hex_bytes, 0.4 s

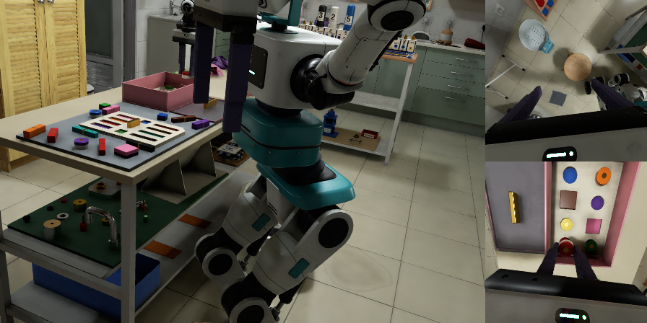R -192 391 1845, 0 100 0, -89 0 46, 38. L -22 184 638, 0 100 0, -38 0 92, 128. Base. Camera 508, 4 38 92, 99 -10 0

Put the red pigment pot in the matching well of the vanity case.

7707E8A56800800800BC3800800800800800800000800800800
